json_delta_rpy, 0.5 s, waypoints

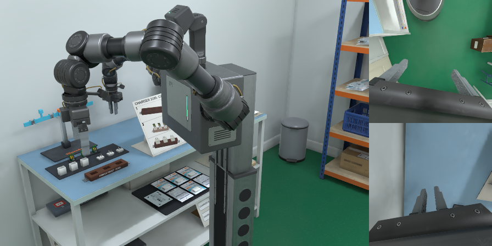R 170 -828 925, 0 0 -100, -66 75 0, 20. L 545 204 1232, 0 0 -100, 0 100 0, 110. Base. Camera 715 1260 1703, -40 -84 -38, -90 44 -2

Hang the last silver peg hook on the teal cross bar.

{"right": {"position": {"x": -0.1, "y": 0.0, "z": 0.1}}, "left": {"position": {"x": -0.3, "y": -0.1, "z": 0.1}}, "base": {"forward": -78.8, "left": 0.0, "turn_left": -0.1}}
